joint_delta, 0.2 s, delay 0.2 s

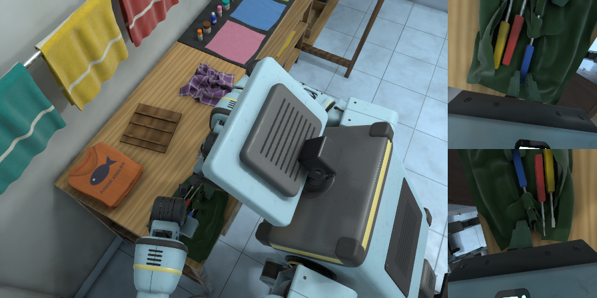R joints 127 17 -81 112 89 -79 8, 432 53 816, 4 34 -94, 100 -6 2, 0. L joints 135 49 -88 121 99 -91 -18, 455 186 818, 0 -6 -100, -100 1 0, 12. Torso joints 230. Base. Camera 217 372 1811, 21 -43 -88, -91 -41 -2

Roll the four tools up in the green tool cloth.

L497536503504498489469496 B500500500
